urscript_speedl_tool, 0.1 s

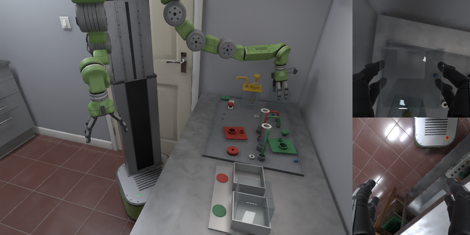R -286 482 691, 0 100 0, 89 0 46, 126, tips 18 -74 147, 18 74 147, -18 74 147, -18 -74 147. L 622 535 1160, 20 98 -3, -15 0 -99, 94, tips 18 55 147, 18 -55 148, -18 -55 148, -18 55 148. Base. Camera 1454, -1 52 86, 100 1 0

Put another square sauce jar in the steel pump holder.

speedl(in_tool([0.000, 0.000, 0.000, 0.00, 0.00, 0.00]), a=5) # right
rq_move(0) # right
set_thumb([0.000, 0.000, 0.000]) # right
set_index([0.000, 0.000, 0.000]) # right
set_middle([0.000, 0.000, 0.000]) # right
set_ring([0.000, 0.000, 0.000]) # right
speedl(in_tool([0.021, 0.016, -0.133, 0.16, -0.02, -0.77]), a=5) # left
rq_move(95) # left
set_thumb([0.000, 0.000, 0.000]) # left
set_index([0.000, 0.000, 0.000]) # left
set_middle([0.000, 0.000, 0.000]) # left
set_ring([0.000, 0.000, 0.000]) # left
set_base([0.000, 0.000, 0.00])
